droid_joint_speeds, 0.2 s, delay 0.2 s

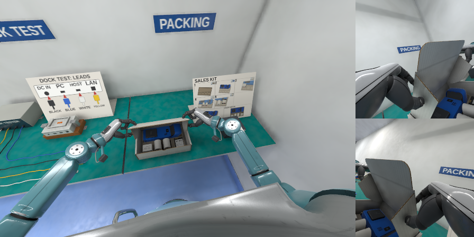R joints 6 18 -4 98 84 -43 -43, 486 -136 170, 31 66 -68, 72 30 62, 18, tips 13 23 124, 16 68 125, 6 44 67. L joints 14 38 -28 96 108 -23 -49, 490 134 171, 29 -68 -68, -72 32 -62, 18, tips 13 -24 124, 16 -68 125, 6 -44 66. Torso joints 405. Base. Head -12 50. Camera 114 -15 656, 63 -13 -77, -20 -98 0

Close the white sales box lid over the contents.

[-0.01, 0.00, 0.00, 0.01, 0.00, 0.00, 0.00, 0.83, 0.000, 0.000, 0.000, 0.000, 0.000, 0.000, 0.002, -0.001, 0.011, -0.02, 0.00, 0.01, 0.01, 0.01, 0.00, -0.02, 0.83, 0.000, 0.000, 0.000, 0.000, -0.005, 0.000, 0.000, 0.001, 0.014, 0.000, 0.000, 0.000, 0.00, 0.00, 0.00]
